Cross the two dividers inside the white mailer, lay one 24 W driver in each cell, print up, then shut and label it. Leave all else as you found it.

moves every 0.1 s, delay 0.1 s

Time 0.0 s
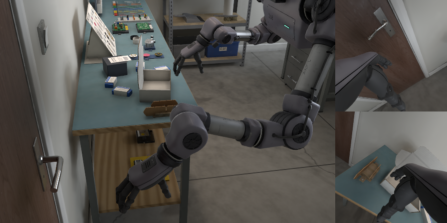C530 R524654606500600500401500485096t515488623i526605624m505606625r484606622l460602603e623618642 L483654410500600500599500515096t515512623i526395624m505394625r484394622l460398603e580624442

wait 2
Rr501490501l500498501
Rr504458494l505476507
Rr505437467l511447495
Rr504448447l512439467
Rr501477456l507461453
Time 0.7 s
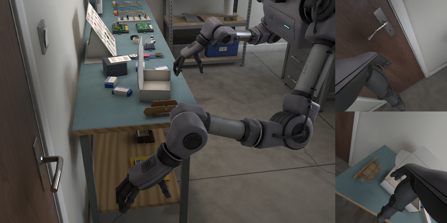C530 R524654606500600500401500485096t515488623i526605624m505606625r489551604l469562606e623618642 L483654410500600500599500515096t515512623i526395624m505394625r484394622l460398603e580624441

Rr500496478l502489465
Rr500499493l499502485
Rr500500495l500501494
R498501496501496501500t500503501i500497501m500496500
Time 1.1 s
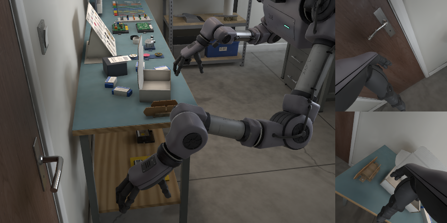C530 R524654606500600500401500485096t515488623i526605624m505606625r489539569l473538563e623618642 L483654410500600500599500515096t515512623i526395624m505394625r484394622l460398603e580624442

R495503491502489501500t500507501i499493501m500493500
R492506485502482502500t500510501i499490501m500490500
R489507482503477503500t500511501i499490500m500489500
R488508479504474504500t500510500i499490500m500489500
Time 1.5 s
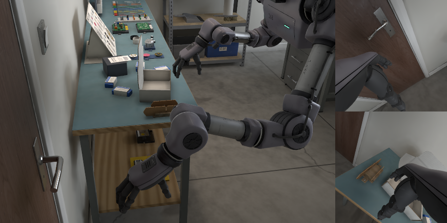C530 R522655602498600503405499467086t515496624i525596626m505598625r489540566l473538560e620623636 L483654410500600500599500515096t515512623i526395624m505394625r484394622l460398603e580624442

R488508477504473504500t500511500i499490500m500489500
R489508478504473504500t500511500i499489500m500489500
R489508479503473504500t500511500i499490500m500489500
R489508479503473504500t500511500i499490500m500489500
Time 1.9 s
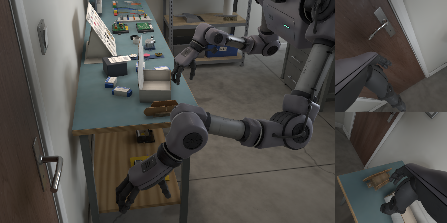C530 R517659594490599506425497434060t515509625i524583626m505584625r489540566l473538560e613631626 L483654410500600500599500515096t515512623i526395624m505394625r484394622l460398603e580624442

R489508479503474504500t500510500i499490500m500489500
R490508480503474504500t500509500i499489500m500489500
R490509480503473505500t500510500i499494500m500493500
R489508481503473505500t500509500i499494500m500495500
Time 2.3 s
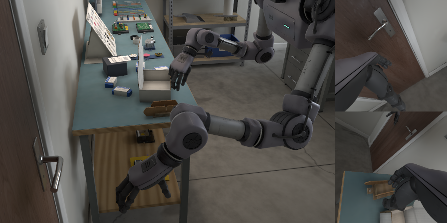C530 R512662585482598506455497411035t515521625i523571626m505570625r489540566l473538560e604636618 L483654410500600500599500515096t515512623i526395624m505394625r484394622l460398603e580624442

R489508481503473505500t500504500i500496500m500496500
R489508481502473505500m500499500
R490508482502474505500t500507498i500494499m500495499r500500499l500500499
R491507484501477505500t500501500i500499500m500499500r500499500
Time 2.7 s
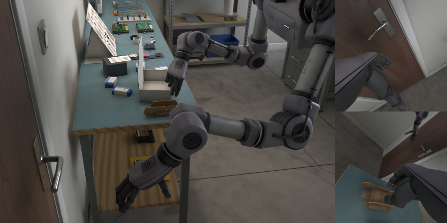C530 R507666577474596501491499400024t515527625i522566626m505566625r489540566l473538560e594639609 L483654410500600500599500515096t515512623i526395624m505394625r484394622l460398603e580624442

R492506487501480504500r500499500
R495504492501487502500i500502500r500500501
Rt500499500l500500501
R500501499500499500500r500501500
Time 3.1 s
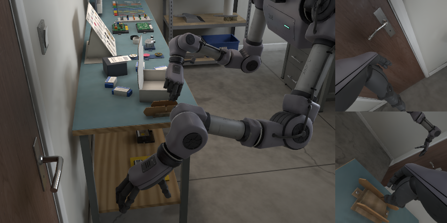C530 R504668572470595496516500401022t515528625i522565626m505565625r489540566l473538559e589639604 L482654410500600500599500515096t515512623i526395624m505394625r484394622l460398603e580624442

hold
hold
R500506500
R501516500
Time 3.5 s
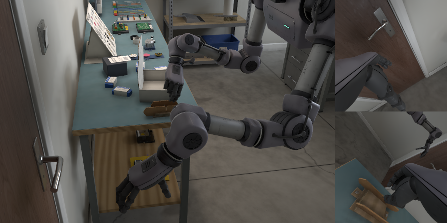C530 R504668572470595495516500401022t515528624i522565625m505565625r489540566l473538560e589639604 L483654410500600500599500515096t515512623i526395624m505394625r484394622l460398603e580624442

R502522500
R502522500
R501519500
R500517500
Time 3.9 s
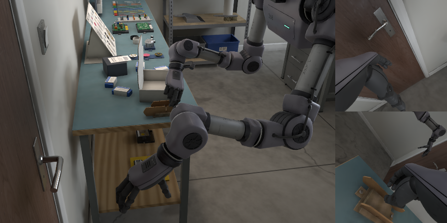C530 R504676572470595495516500401022t515528624i522565625m505565625r489540566l473538560e591640603 L483654410500600500599500515096t515512623i526395624m505394625r484394622l460398603e580624442

R500511500
R500505500
hold
hold
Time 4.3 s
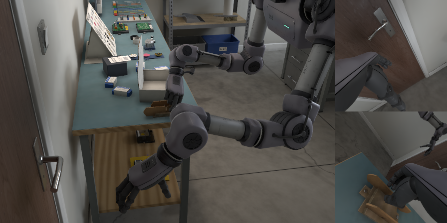C530 R504680572470595495516500401022t515528624i522565625m505565625r489540566l473538560e591640602 L483654410500600500599500515096t515512623i526395624m505394625r484394622l460398603e580624442

hold
Rt500504500i500496500m500496500
Rt500505500i500495500m500495500
Ri500495500m500495500
Rt500504500i499495500m500495500
Rt500504500i500495500m500495500
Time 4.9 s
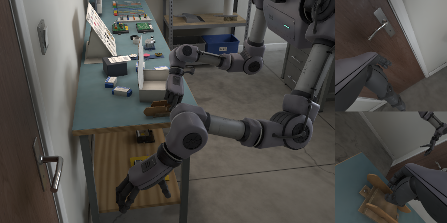C530 R504680572470595495516500401013t515533624i522560625m505560625r489540566l473538560e591640602 L483654410500600500599500515096t515512623i526395624m505394625r484394622l460398603e580624442

Rt500504500i499495500m500495500
Rt500504500i499494500m500494500
Rt500504500i499494500m500495500
Rt500504500m500496500
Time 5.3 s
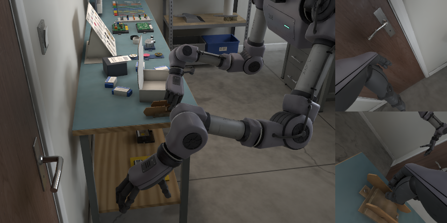C530 R504680572470595495516500401002t515537624i521554626m505554626r489540566l473538560e591640602 L483654410500600500599500515096t515512623i526395624m505394625r484394622l460398603e580624442

Rt500504499i500497499m500498499l500500499
Rt501511496i500495497m500495497r500500498l500500498
Rt502518493i499492496m500492495r500500497l500500497
Rt502518492i499491496
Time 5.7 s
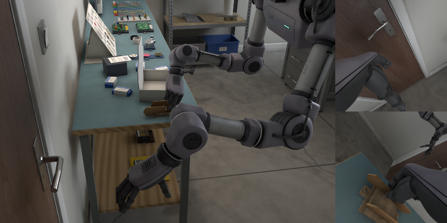C530 R504680572470595495516500401000t515538624i521552625m505552625r489540565l473538559e591640602 L483654410500600500599500515096t515512623i526395624m505394625r484394622l460398603e580624442

Rt502518493i499490496m500491495r500500497l500500498
R500495500r500500497l500500498
R500488500l500500498
R500481502500503501500r500500497l500500498
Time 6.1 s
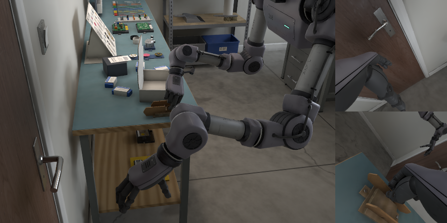C530 R504679572470595495516500401000t515539624i521552625m505552625r489540561l473538556e591640603 L483654410500600500599500515096t515512623i526395624m505394625r484394622l460398603e580624442

R500479505501507500500
R501477509501514500500r500501497l500501498
R501476514501521501500
R501476517501525502500
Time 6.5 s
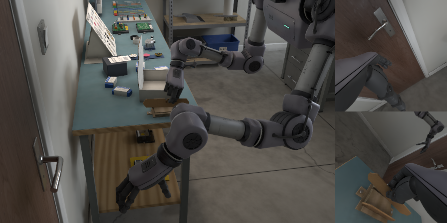C530 R504670575469595501502501400000t515539624i521552625m505552625r488541558l473538554e595639605 L482654410500600500599500515096t515512623i526395624m505394625r484394622l460398603e580624441

R500477519501526502500r500501498l500501498
R497479521500527502500
R495481523500527501500
R493485525500527501500
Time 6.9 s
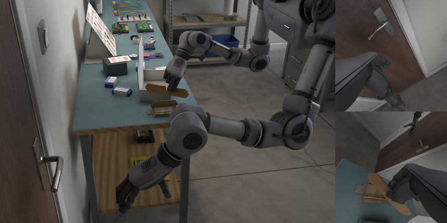C530 R504661584469594513465501406000t515539624i521552625m505552625r488542556l472539552e601638609 L483654410500600500599500515096t515512623i526395624m505394625r484394622l460398603e580624441

R490489526499527500500
R488493529499527499500
R485497531500527498500
R482500531501527498500
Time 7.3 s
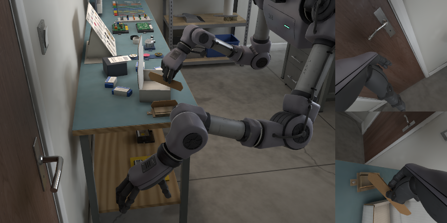C530 R501657595477595522433501426000t515539624i521552625m505552625r488542556l472539551e600637613 L483654410500600500599500515096t515512623i526395624m505394625r484394622l460398603e580624441

R481502531501527498500
R481503532501527499500
R481504533501527499500
R481504532500527500500
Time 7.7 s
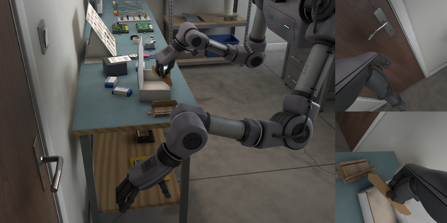C530 R494657609489595529410503457000t515539624i521552625m505552625r488542556l472539551e594637616 L483654410500600500599500515096t515512623i526395624m505394625r484394622l460398603e580624441

R481503531500527501500
R483506528500525502500
R486511524500522502500
R491517516501515502500
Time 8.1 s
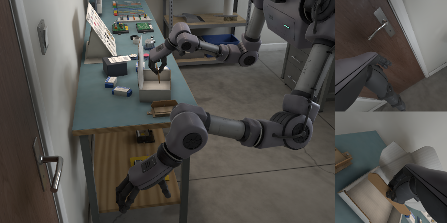C530 R487659621499595530400502492000t515539624i521552625m505552625r488542556l472539551e587636617 L482654410500600500599500515096t515512623i526395624m505394625r484394622l460398603e580624442

R496524507501507501500
R500521501
R501511500
hold
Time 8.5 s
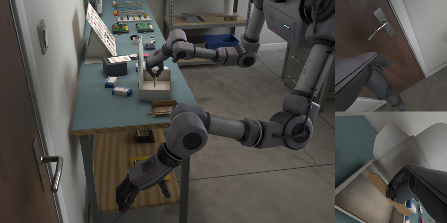C530 R485667624501595531400500502000t515539624i521552625m505552625r488542556l472539551e588637614 L483654410500600500599500515096t515512623i526395624m505394625r484394622l460398603e580624442

hold
R500501499
R501508498500497502500
R501515498500495503500
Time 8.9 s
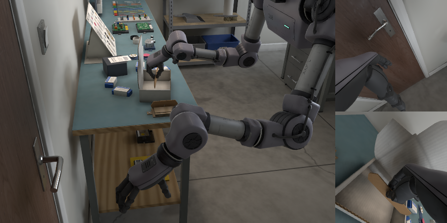C530 R485667624500595531400500501000t515539624i521552625m505552625r488542556l472539551e589637614 L483654410500600500599500515096t515512623i526395624m505394625r484394622l460398603e580624442

R501522499501496503500
R500523499
R499521499
R500516500t503518493m500492496r500501500l500501499
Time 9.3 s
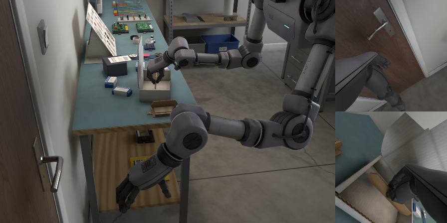C530 R485676623496595532400497497000t515539624i521552625m505552625r488542556l472539551e592638612 L483654410500600500599500515096t515512623i526395624m505394625r484394622l460398603e580624442

R500512500
R500510500
hold
hold
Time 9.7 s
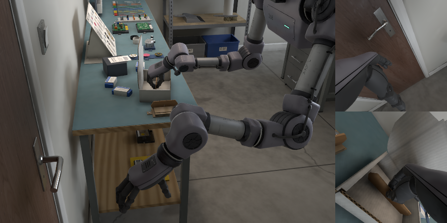C530 R485681624496595532400497497000t515539624i521552625m505552625r488543556l472540550e592638611 L483654410500600500599500515096t515512623i526395624m505394625r484394622l460398603e580624442

hold
Rt502514495i499492497m500494497
Rt501505499i500497499m500498499
R500501500t500499500i500501500m500501500
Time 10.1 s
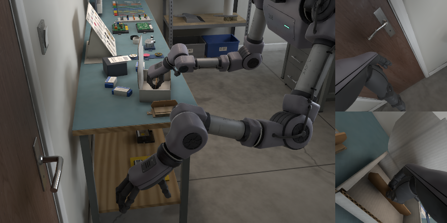C530 R485681624496595532400497497000t515538624i521553626m505552625r488543556l472540550e592638611 L483654410500600500599500515096t515512623i526395624m505394625r484394622l460398603e580624442

hold
Rt500499500i500501500m500501500
Ri500501500m500501500
Rt500497500i500503500m500503500
Rt500493500i501508500m500508500r500499503l500499503
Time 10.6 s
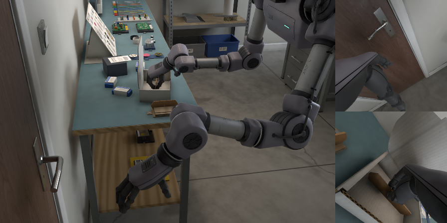C530 R485681624496595532400497497003t515536624i521555625m505554625r488543556l472540550e592638611 L483654410500600500599500515096t515512623i526395624m505394625r484394622l460398603e580624442

Rt500492500i501509500m500509500r500499505l501498505
Rt500495500r500499505l501498506
Rt500499500r500499505l500498505
Rr500499505l500499504
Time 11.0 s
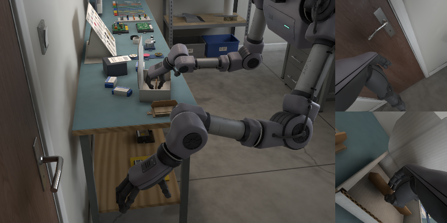C530 R485681624496595532400497497019t515530624i522563625m505563625r488542561l473538557e592638611 L483654410500600500599500515096t515512623i526395624m505394625r484394622l460398603e580624442

R500498500r500499504
R500491500r500499503
R500482500l500500501
R500473500
